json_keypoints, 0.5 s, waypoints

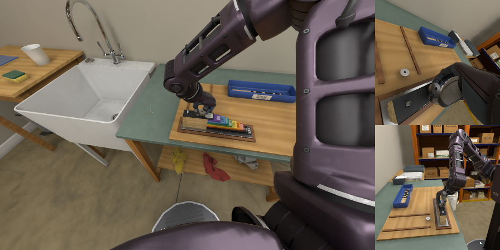R 447 -130 958, 0 0 -100, 23 -97 0, 19, tips 13 23 104, 20 55 105, 5 54 105, -8 36 47, -18 35 42. Base. Camera 126 -14 1305, 61 -11 -79, -18 -98 0
{"arm": {"points": [447.1, -129.9, 1078.1, 442.7, -110.6, 958.1, 451.8, -148.9, 958.1], "thumb": [12.6, 22.7, 104.4], "index": [19.7, 55.3, 104.8], "middle": [5.4, 54.1, 104.8], "ring": [-8.3, 35.7, 46.9], "little": [-18.4, 35.0, 42.5]}, "base": [0.0, 0.0, 0.000]}

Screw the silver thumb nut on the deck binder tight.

{"arm": {"points": [447.5, -129.5, 1080.0, 429.7, -113.3, 960.0, 465.0, -145.6, 960.0], "thumb": [12.8, 19.3, 104.4], "index": [20.0, 59.9, 104.7], "middle": [5.4, 58.7, 104.8], "ring": [-8.4, 35.8, 46.8], "little": [-18.1, 35.0, 42.4]}}
